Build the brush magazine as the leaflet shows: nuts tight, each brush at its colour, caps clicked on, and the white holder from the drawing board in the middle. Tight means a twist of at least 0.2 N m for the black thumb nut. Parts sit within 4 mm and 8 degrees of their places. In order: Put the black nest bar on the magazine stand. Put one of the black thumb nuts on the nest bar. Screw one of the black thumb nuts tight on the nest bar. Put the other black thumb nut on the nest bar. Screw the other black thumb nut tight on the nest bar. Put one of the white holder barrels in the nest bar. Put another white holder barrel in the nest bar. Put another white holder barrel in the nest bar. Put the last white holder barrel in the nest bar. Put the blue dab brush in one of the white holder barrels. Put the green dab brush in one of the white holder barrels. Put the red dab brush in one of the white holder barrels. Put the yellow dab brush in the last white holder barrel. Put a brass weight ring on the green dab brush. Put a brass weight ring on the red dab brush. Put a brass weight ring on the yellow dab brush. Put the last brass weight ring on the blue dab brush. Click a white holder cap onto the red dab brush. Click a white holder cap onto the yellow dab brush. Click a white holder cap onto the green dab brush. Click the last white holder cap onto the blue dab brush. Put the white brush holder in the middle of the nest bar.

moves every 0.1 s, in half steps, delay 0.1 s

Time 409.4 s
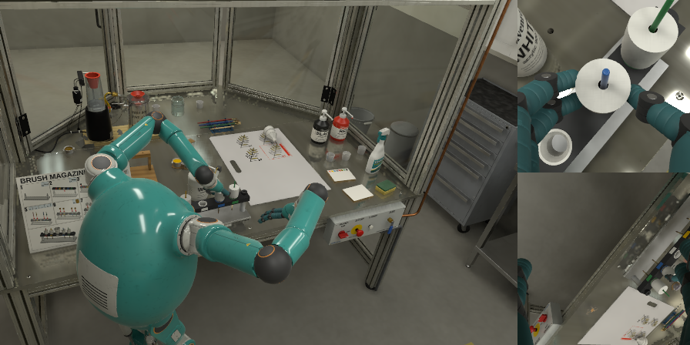C535 R548746516469591527414461533126t500425646i512574647m488574647e533698433 L493793619525579556591501458036t500527644i512472646m488474646e424719629

hold
hold
L500500500
L500502500
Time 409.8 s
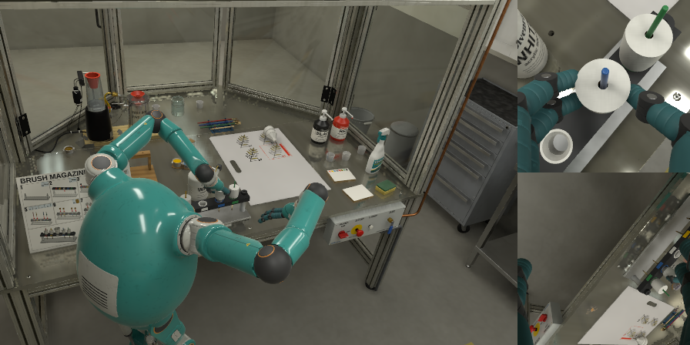C535 R548746516469591527414461533126t500425646i512574647m488574647e533698433 L493791619525579556591501458036t500526644i512472646m488474646e423718629

L500508500
L500512500t500476491i500520494m500519494
Lt500492498i500507499m500507499
Lt500501500i500499500m500499500
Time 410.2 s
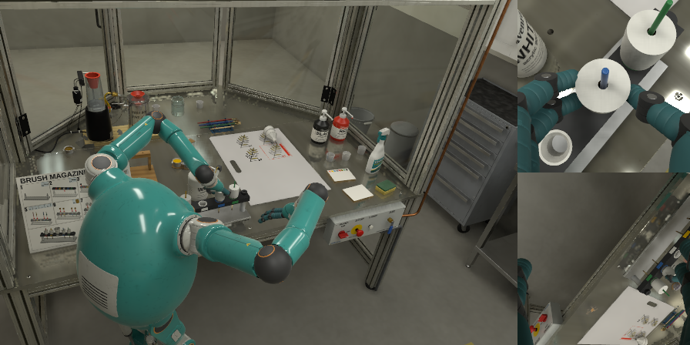C535 R548746516469591527414461533126t500425646i512574647m488574647e533698433 L493793619525579556591501458037t500527644i512472646m488474646e424719629

Lt500502500i500498500m500498500
Lt500503500i500497500m500497500
L500500500t500503500i500496500m500496500
Lt500507500i500494500m500492500
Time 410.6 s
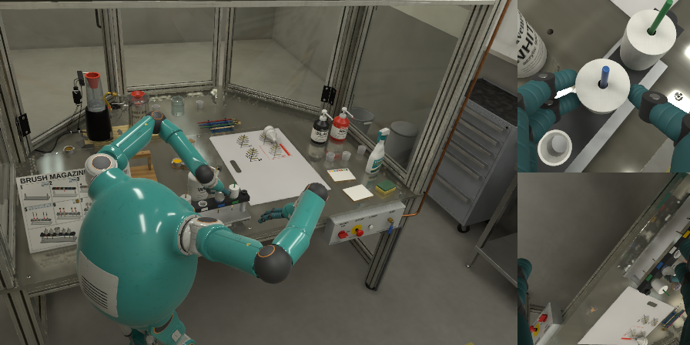C535 R548746516469591527414461533126t500425646i512574647m488574647e533698433 L493793619525579556591501458044t500530645i512469647m488470646e424719629

Lt500506501i500495500
Lt500505501i500497500m500495500
hold
hold
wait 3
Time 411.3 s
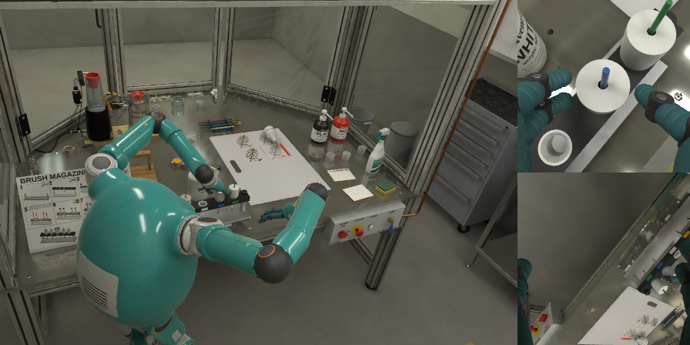C535 R548746516469591527414461533126t500425646i512574647m488574647e533698433 L493793619525579556591501458055t500537646i512464647m488464646e423719629

L495488491
L491474480
L486458469
L478446465t500504500i500496500m500496500e496460493
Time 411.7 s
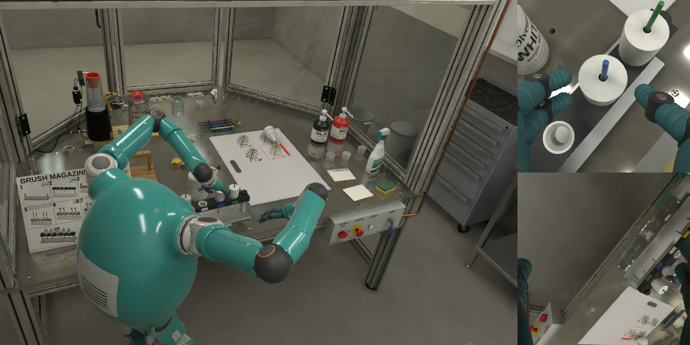C535 R548746516469591527414461533126t500425646i512574647m488574647e533698433 L491788615525579556591501458055t500537646i512464647m488464646e423716629

L467444481496496499500t500513500i500487500m500488500e475456500
L454450506491492497500t500515500i500485500m500486500
L438458535486488496500
L426462557484484495500m500494500
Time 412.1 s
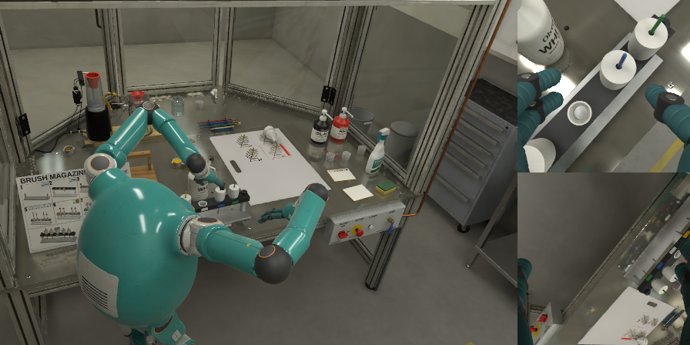C535 R549746516469591527414461533126t500425646i512574647m488574647e534698433 L481776616524581553593496463082t500550646i512451647m488452646e412708631

L420464565483482493500
L420464565483482493500
L422462565484482495500e374484492
L422464565482482495500e381484481
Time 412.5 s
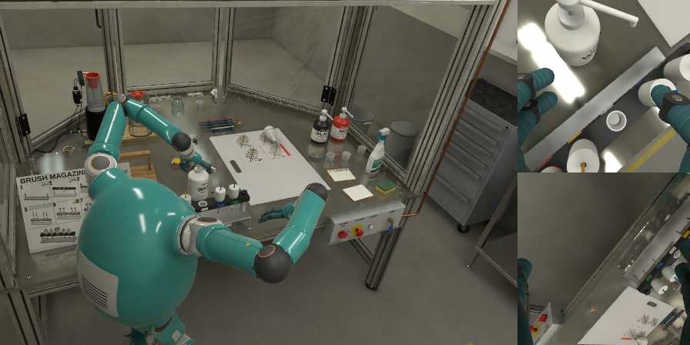C535 R548746516469591527414461533126t500425646i512574647m488574647e533698433 L463768630522587545596487477085t500552646i512449647m488449647e383706633

L422468565484482497500
L420476565486482496500
L421486567488484495500
L421502567488488495500
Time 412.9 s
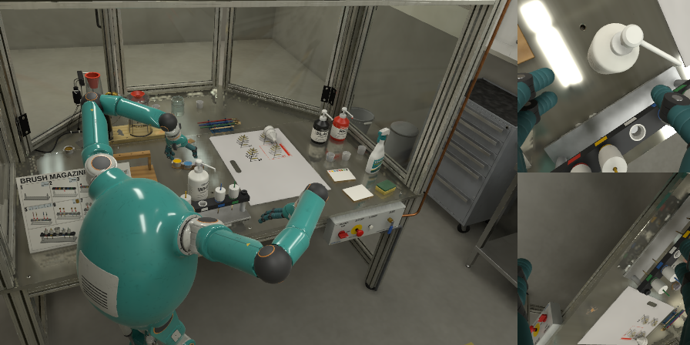C535 R548746516469591527414461533126t500425646i512574647m488574647e533698433 L446763644520591538598482491085t500552646i512449647m488449647e360706627

L423514569492490496500
L422522571495490497500
L421526569495490497500
L421526569494490495500
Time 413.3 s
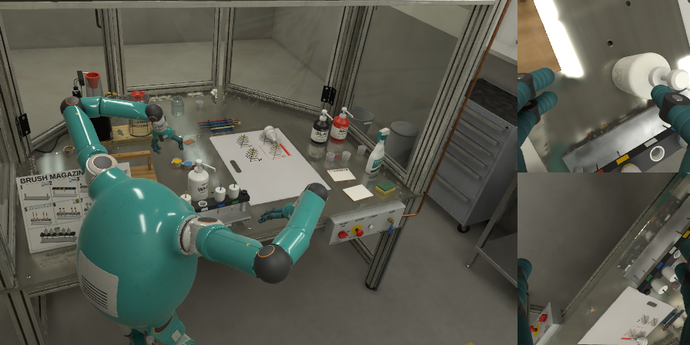C535 R548746516469591527414461533126t500425646i512574647m488574647e533698433 L431767657520592534598479499085t500552646i512449647m488449647e348708621

L421524569494490495500
L421524569494492495500
L421526569494492495500
L422526571494490495500
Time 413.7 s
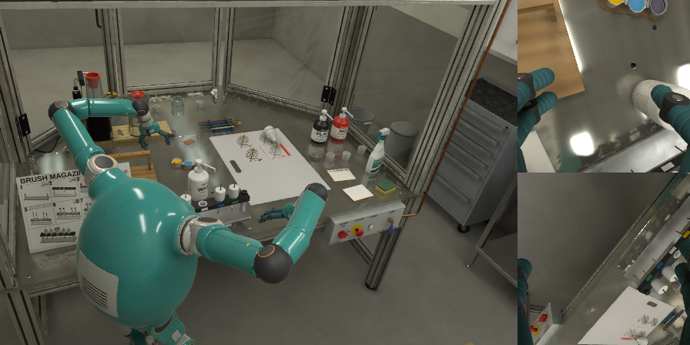C535 R548746516469591527414461533126t500425646i512574647m488574647e533698433 L413772672521593531597476506085t500552646i512449647m488449647e339710615

L422526571495490497500
L421524569495490497500e496502499
L421526569494490495500e502502506
L422524571496492495500
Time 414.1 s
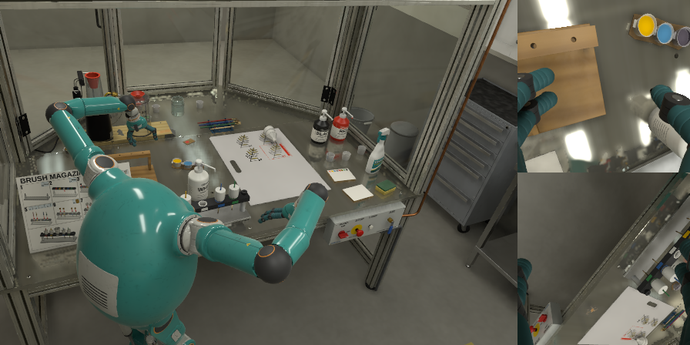C535 R548746516469591527414461533126t500425646i512574647m488574647e533697433 L394778690522593528595473515085t500552646i512449647m488449647e337711614

L421530569495492497500
L423524569495490497500
L430522562495490497500
L439518553497492499500
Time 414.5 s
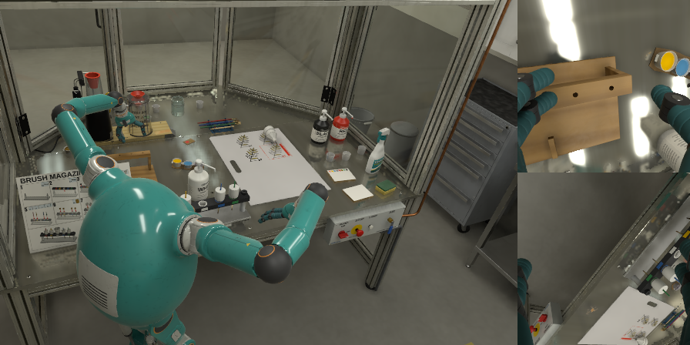C535 R548746516469591527414461533126t500425646i512574647m488574647e533698433 L379784703522594525593472522085t500552646i512449647m488449647e340715618

L458512539499496498500
L476508522499498498500
L488504510
L495502504501498502500
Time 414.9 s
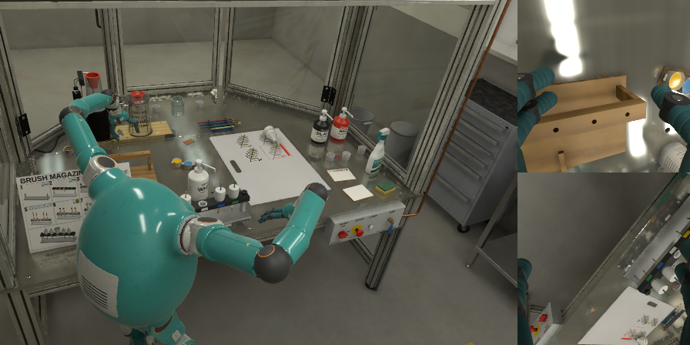C535 R548746516469591527414461533126t500425646i512574647m488574647e533698433 L370786710523594525592471525085t500552646i512449647m488449647e345720623

L500500500
hold
hold
B503498500
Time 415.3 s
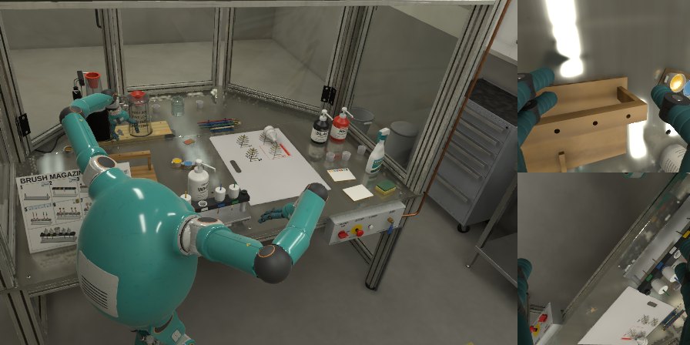C535 R548746516469591527414461533126t500425646i512574647m488574647e533698433 L370786710522594525592471526085t500552646i512449647m488449647e345719622

B508495501
B514492501
B520488501
B526485501
